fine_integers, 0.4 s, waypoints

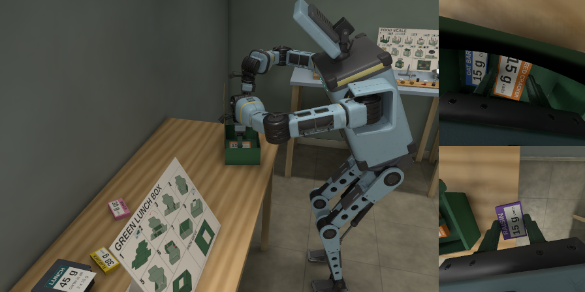R 504 -240 133, 18 -1 -98, 1 -100 1, 45. L 520 14 41, 0 1 -100, 1 -100 -1, 55. Base. Camera 545 1534 904, 4 -87 -50, -100 -4 -2
50399,-24002,13257,31220,235,2802,4505,52033,1397,4068,-31317,-221,3,5517,0,0,0

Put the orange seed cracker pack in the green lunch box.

49948,-22366,13622,31249,476,2762,4225,52030,1399,2668,-31331,-210,-36,5144,22,3,1
